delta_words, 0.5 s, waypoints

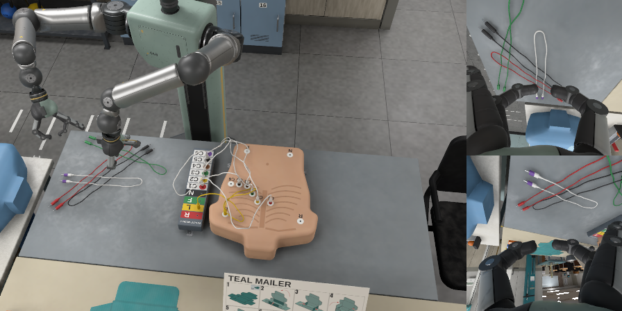R -683 1336 1075, 21 84 -50, 91 1 40, 22, tips 0 -21 129, 23 100 131, 0 19 131, -23 102 129. L -458 1379 1003, -14 99 6, -11 5 -99, 18, tips 0 19 129, 23 -101 131, 0 -17 131, -23 -102 130. Base. Camera 1571, -2 81 59, 100 2 0

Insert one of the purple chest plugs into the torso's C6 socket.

R left 1 down 1 open 1t500500500i500503497m500500500r500500500 L left 15 down 180 away 7 cw 3 open 1t500501500i500497497m500499500r500499500 B500500500
